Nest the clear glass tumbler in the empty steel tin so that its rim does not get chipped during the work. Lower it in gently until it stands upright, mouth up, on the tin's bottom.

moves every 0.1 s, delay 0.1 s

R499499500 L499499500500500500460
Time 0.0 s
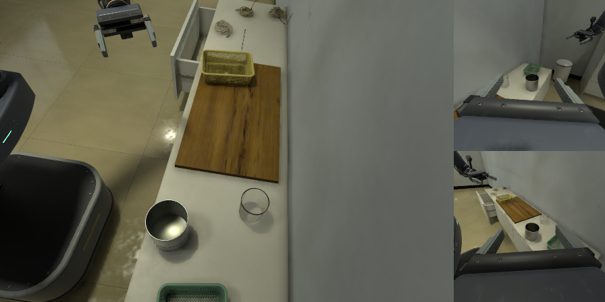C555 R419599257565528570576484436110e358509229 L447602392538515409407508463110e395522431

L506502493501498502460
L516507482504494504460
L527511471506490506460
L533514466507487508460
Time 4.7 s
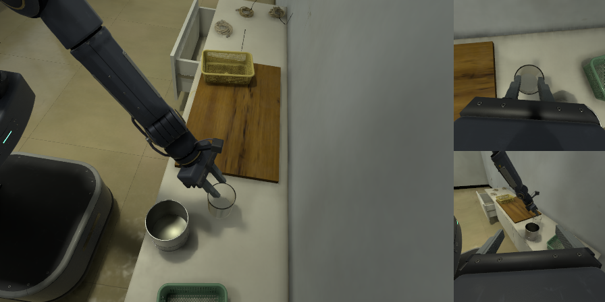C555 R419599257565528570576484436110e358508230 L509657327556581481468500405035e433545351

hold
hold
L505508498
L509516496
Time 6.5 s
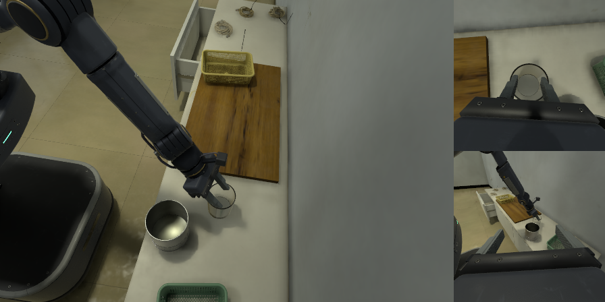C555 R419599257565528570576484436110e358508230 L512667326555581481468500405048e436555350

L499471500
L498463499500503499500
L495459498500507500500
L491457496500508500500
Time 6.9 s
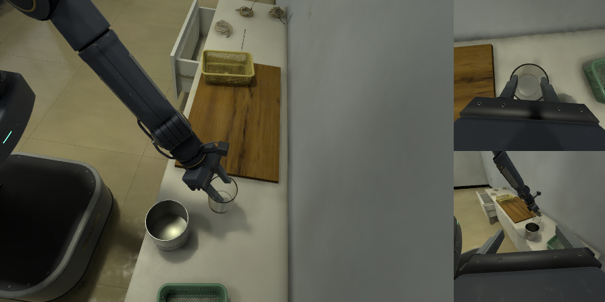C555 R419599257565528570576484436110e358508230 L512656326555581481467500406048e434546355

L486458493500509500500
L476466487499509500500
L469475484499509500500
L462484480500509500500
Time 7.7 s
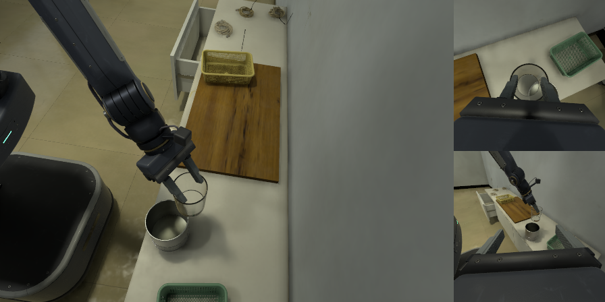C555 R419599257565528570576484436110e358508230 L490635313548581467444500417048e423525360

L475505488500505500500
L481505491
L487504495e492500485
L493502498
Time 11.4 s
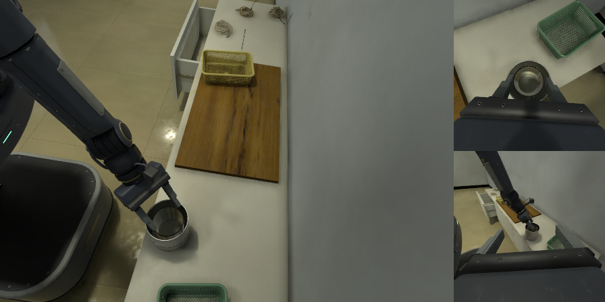C555 R419599257565528570576484436110e358508230 L476655307546581463438500422074e419538333

L474468523500500500529e483465517
L468474528e482469515
L468482529e483477509
L470487527e484482506
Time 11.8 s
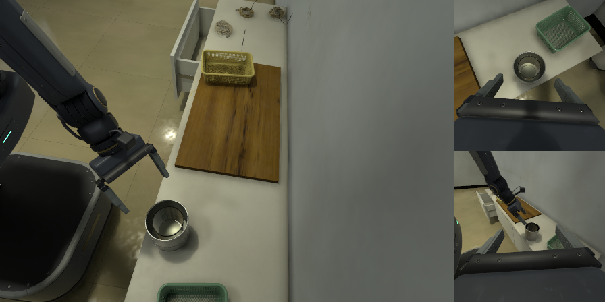C555 R419599257565528570576484436110e358508229 L464643317546581463438500422110e411523339

L479493519501500501500e490489504
L490497509
hold
hold
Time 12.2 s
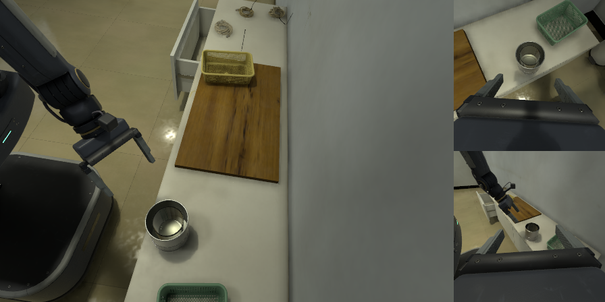C555 R419599257565528570576484436110e358508229 L456640323545582464438500422110e406517341

L500500500
hold
hold
L499500501
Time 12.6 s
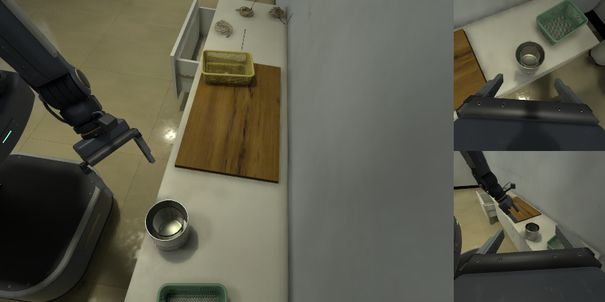C555 R419599257565528570576484436110e358508229 L456640323545582464438500422110e406517341

hold
hold
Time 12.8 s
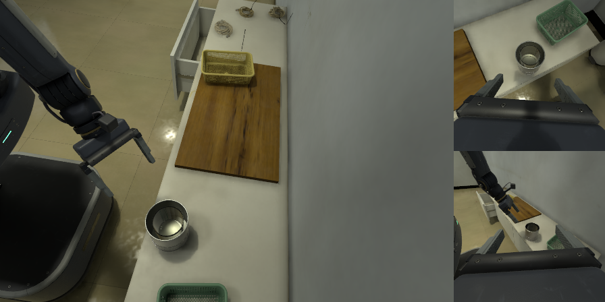C555 R419599257565528570576484436110e358508229 L456640323545582464438500422110e406518340

hold
hold
hold
hold
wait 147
done
